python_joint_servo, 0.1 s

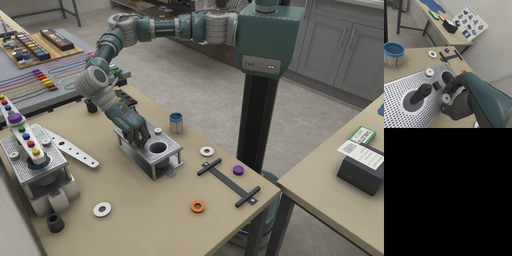R joints 91 66 -98 87 127 -73 -78, 504 -270 888, -1 0 -100, -3 100 0, 19, tips 14 29 125, 24 64 125, 7 63 126, -10 40 66, -22 39 60. Torso joints 623. Base. Camera 1062 175 1458, -73 -33 -60, -40 92 -1
arm.servo_j([1.595, 1.146, -1.717, 1.519, 2.219, -1.276, -1.367])
arm.gripper.move(0.019)
arm.move_thumb(0.014, 0.029, 0.125)
arm.move_index(0.024, 0.064, 0.125)
arm.move_middle(0.007, 0.063, 0.126)
arm.move_ring(-0.010, 0.040, 0.066)
arm.move_little(-0.022, 0.039, 0.060)
torso.move(0.623)
base.move(0.000, 0.000, 0.000)

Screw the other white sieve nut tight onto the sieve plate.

arm.servo_j([1.607, 1.276, -1.732, 1.711, 2.061, -0.998, -0.900])
arm.gripper.move(0.005)
arm.move_thumb(0.016, 0.035, 0.123)
arm.move_index(0.024, 0.063, 0.125)
arm.move_middle(0.007, 0.062, 0.125)
arm.move_little(-0.021, 0.039, 0.059)
